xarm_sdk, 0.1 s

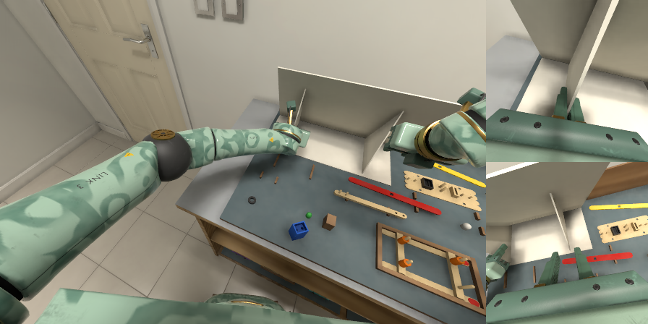R 475 -336 181, 59 -21 -78, -33 -94 0, 29. L 657 -129 57, 79 -28 -55, -34 -94 0, 3. Base. Camera 144 6 511, 62 6 -78, 9 -100 0
right.set_servo_cartesian([474.6, -336.3, 181.2, -179.7, -38.6, -19.7])
right.set_gripper_position(224)
left.set_servo_cartesian([657.2, -128.7, 57.2, -180.0, -56.5, -19.7])
left.set_gripper_position(22)
base.move(0.0, 0.0, 0.0)

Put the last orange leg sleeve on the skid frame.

right.set_servo_cartesian([474.6, -335.9, 181.3, -179.7, -38.6, -19.7])
left.set_servo_cartesian([657.8, -126.5, 57.5, -180.1, -56.6, -19.6])
left.set_gripper_position(0)
base.move(0.1, 0.1, 0.0)
